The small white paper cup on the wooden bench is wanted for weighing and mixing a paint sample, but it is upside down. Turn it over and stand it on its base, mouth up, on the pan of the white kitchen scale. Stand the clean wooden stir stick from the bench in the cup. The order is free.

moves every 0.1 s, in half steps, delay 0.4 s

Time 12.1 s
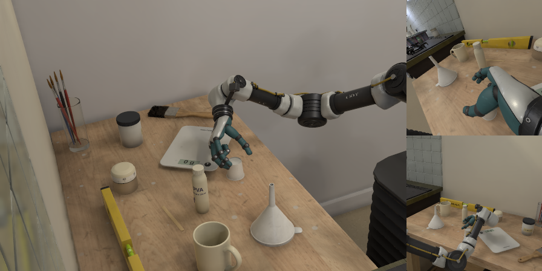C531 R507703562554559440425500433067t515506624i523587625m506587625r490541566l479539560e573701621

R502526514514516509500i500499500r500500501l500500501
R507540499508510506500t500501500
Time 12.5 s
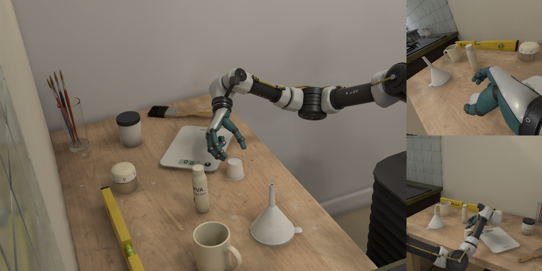C531 R503702569544566439419500442062t515509624i523585625m506585625r490540566l479539559e577697629

R509530489l500500499
R509518492
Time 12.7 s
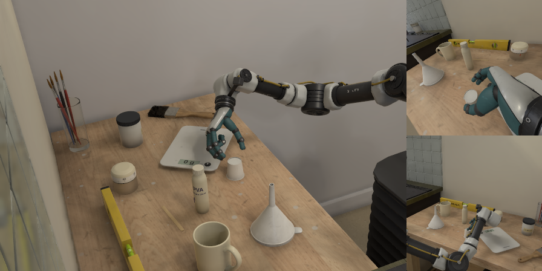C531 R503707570538571440416500446060t515509624i523584625m506584625r490540566l479539560e580698631

R506508495
hold
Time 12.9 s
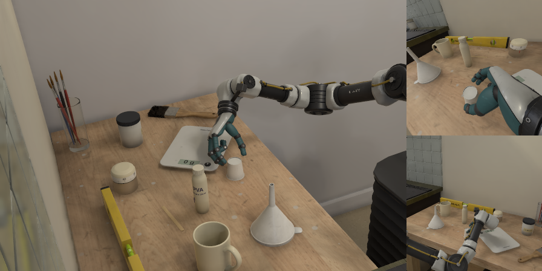C531 R504710569538571440415500447060t515509624i523584625m506584625r490540567l479539560e581700631

hold
Rt500505500i500495500m500495500
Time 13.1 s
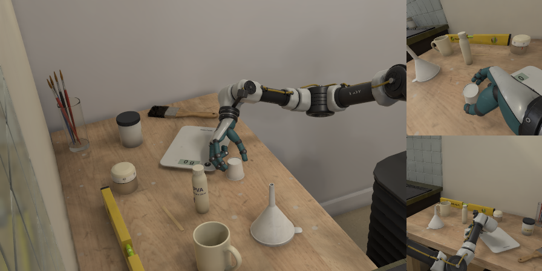C531 R505714568538571440415500447060t515509624i523584625m506584625r490540567l478539560e582701631

hold
Rt500505500i500495500m500495500
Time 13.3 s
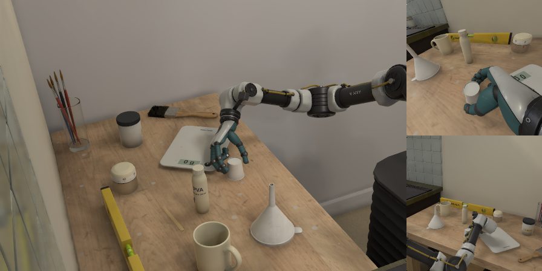C531 R505715568538571440415500447060t515509624i523584625m506584625r490540567l478539559e582701631

Rt500504500i500495500m500495500
Rt500504500i500495500m500495500
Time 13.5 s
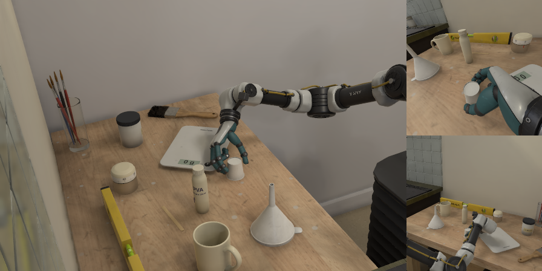C531 R505715568538571440415500447058t515510624i523583625m506583625r490540567l478539559e582701631

Rt500504500i500495500m500495500
Rt500499500i500495500m501500500
